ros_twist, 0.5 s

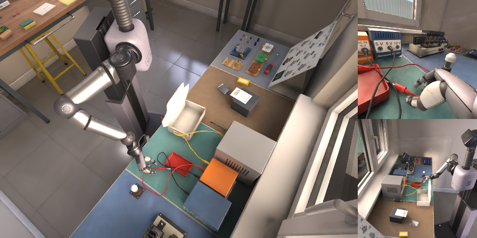R 242 -468 16, 67 8 -74, 12 -99 0, 14, tips 13 21 105, 13 58 105, 5 37 62, -9 33 55. Base. Camera 464 -732 1003, -14 49 -86, 98 21 -4

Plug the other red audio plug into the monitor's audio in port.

twist: {linear: {x: 0.039, y: 0.004, z: -0.006}, angular: {x: 0.00, y: 0.00, z: 0.00}}
gripper: {position: 0.014}
thumb: {thumb_x: 0.000, thumb_y: 0.000, thumb_z: 0.000}
index: {index_x: 0.000, index_y: 0.000, index_z: 0.000}
middle: {middle_x: 0.000, middle_y: 0.000, middle_z: 0.000}
ring: {ring_x: 0.000, ring_y: 0.000, ring_z: 0.000}
cmd_vel: {linear: {x: 0.000, y: 0.000}, angular: {z: 0.000}}
